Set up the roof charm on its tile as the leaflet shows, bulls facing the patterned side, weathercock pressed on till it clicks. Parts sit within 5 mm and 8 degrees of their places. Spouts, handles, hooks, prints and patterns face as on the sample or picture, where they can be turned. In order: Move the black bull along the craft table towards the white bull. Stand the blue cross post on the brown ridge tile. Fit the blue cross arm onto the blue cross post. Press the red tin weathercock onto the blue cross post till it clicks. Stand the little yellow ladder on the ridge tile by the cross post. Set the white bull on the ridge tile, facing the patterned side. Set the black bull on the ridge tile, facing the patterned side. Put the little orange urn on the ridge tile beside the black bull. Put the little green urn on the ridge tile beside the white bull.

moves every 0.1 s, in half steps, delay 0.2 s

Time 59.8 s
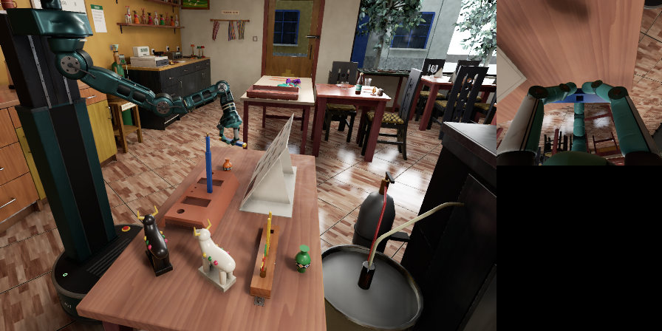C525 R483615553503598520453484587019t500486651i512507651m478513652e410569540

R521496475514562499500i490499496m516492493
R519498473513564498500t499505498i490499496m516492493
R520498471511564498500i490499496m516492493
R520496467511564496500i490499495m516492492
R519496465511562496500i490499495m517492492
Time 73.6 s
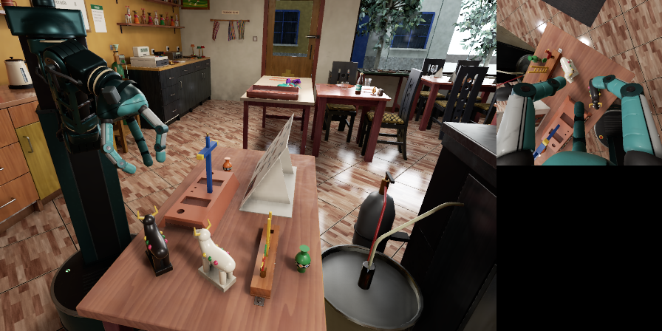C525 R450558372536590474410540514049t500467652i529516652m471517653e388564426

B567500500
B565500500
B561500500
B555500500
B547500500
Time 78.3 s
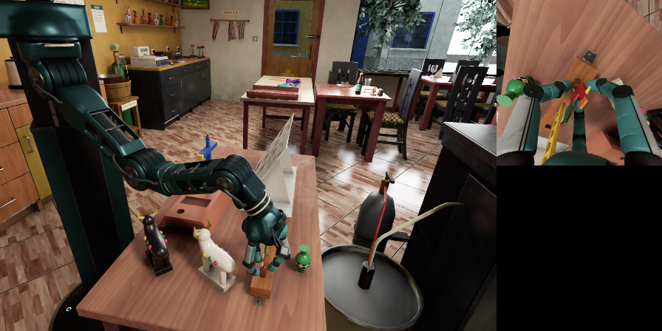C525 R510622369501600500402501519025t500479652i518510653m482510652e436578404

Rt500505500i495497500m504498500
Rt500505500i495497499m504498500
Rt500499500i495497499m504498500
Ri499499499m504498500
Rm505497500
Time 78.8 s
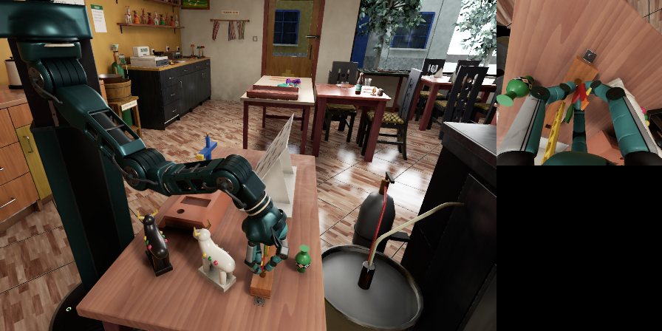C525 R510621369501600500402501519012t500485653i511507653m487507653e436578404

Rm505497500
Rm505497500
Rt500503499i498499499m503498498
Rt500507497i493496496m506496495
hold
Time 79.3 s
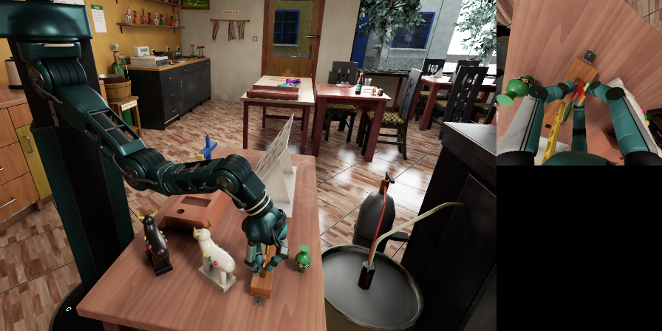C525 R510621369501600500402501519008t500483653i510506652m493504653e436578404

Rm506497497
Rt500505498i495497498m506496497
Rt500506498i494496497m507496496
R500502500t500507497i492496496m508495495
Rt500507497i491495495m509495494
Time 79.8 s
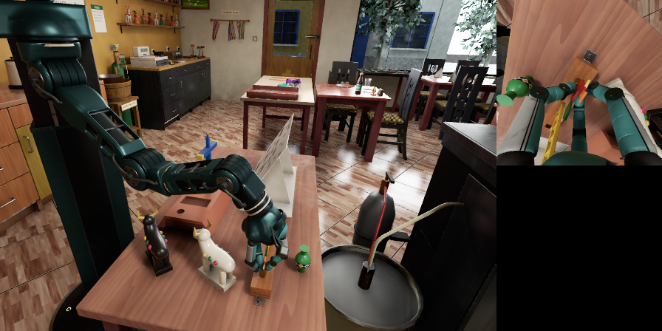C525 R510621369501600500402501519004t500486652i508505651m494504652e436578404

Rt500508496i490494494m510494493
Rt500509496i489494494m511493493
R500496500t500510495i488493492m512493492
R500488500i487492492m513492492
R500478500i488493493m512493493
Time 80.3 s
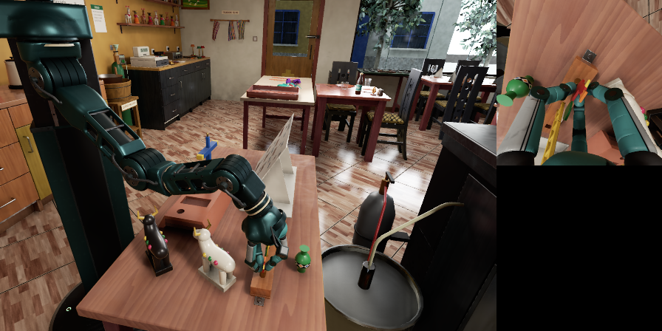C525 R510621369501600500402501519003t500487652i508504651m494503651e436578404

R500472500t500507497i490495494m509495494
R500474500
R502480499
R500490500
hold
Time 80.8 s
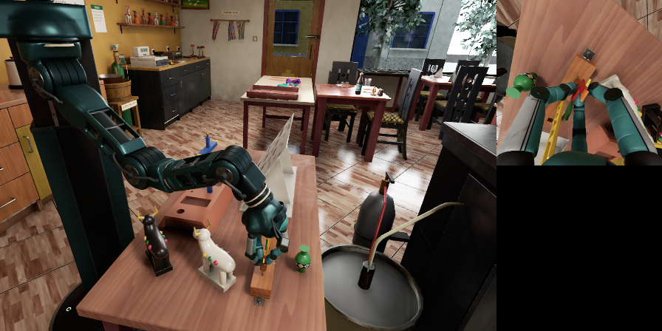C525 R510615369501600500402501519002t500487652i507504651m495503651e437576403

R500500500
hold
hold
R500494500
R500486500e500486500
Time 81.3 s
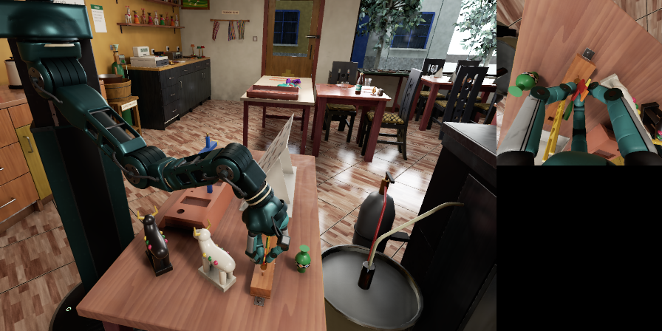C525 R510615369501600500402500519002t500487652i507504651m495503651e437576403

R500476500e500474500
R500468500e500466500
R498460501e500462500
R498450501e500456500
R500444500e502452499
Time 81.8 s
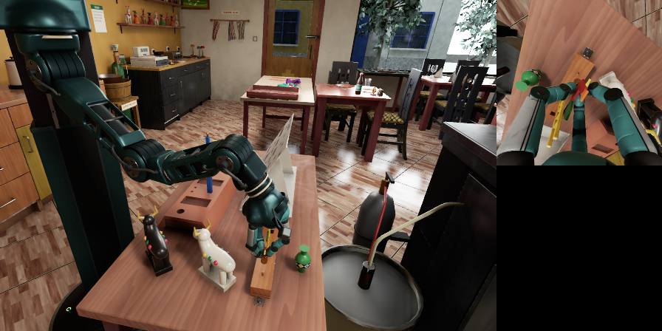C525 R510609369500600500402500519002t500487652i507504651m495503651e437571403

R500452500e502454499
R500458500e500456500
R500456500e500456500
R500454500e500456500
R500458500e500458500
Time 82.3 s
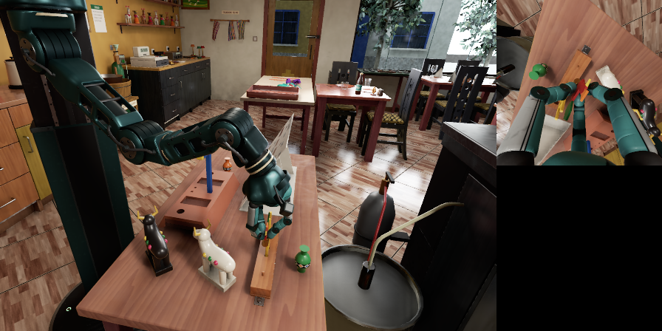C525 R510595369501600500402501519002t500487652i507504651m495503651e437557403

R500458500e500458500
R500460500e500458500
R500458500e500458500
R498460501e500458500
R498456501e500456500
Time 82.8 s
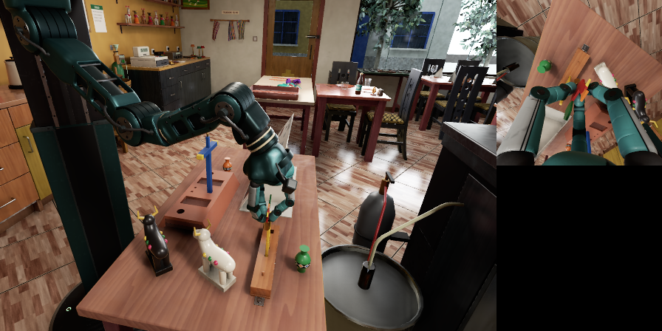C525 R510585369501600500402501519002t500487652i507504651m495503651e437548403

R499456498e500456500
R499456498e502456499
R500456500e500458500
R500456500e501458502
R500460500e501458502
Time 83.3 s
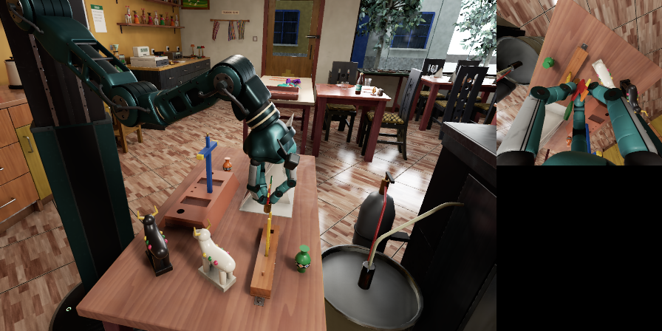C525 R510573369500600500402500519002t500487652i507504651m495503651e437536403

R500460500e500458500
R500458500e500458500
R500458500e500458500
R500456500e500458500
R498460501e500460500
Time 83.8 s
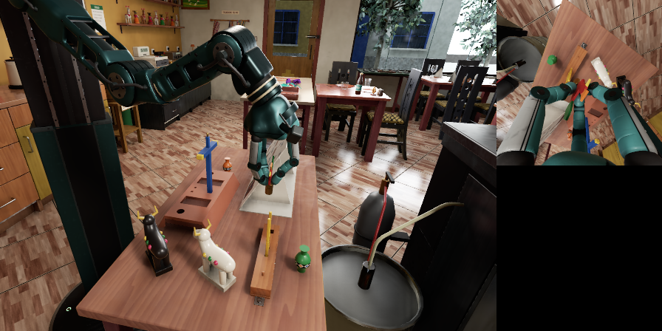C525 R510561369501600500402501519002t500487652i507504651m495503651e437523403

R500466500e499462503
R500476500e499466503
R500484500e498480501
hold
hold
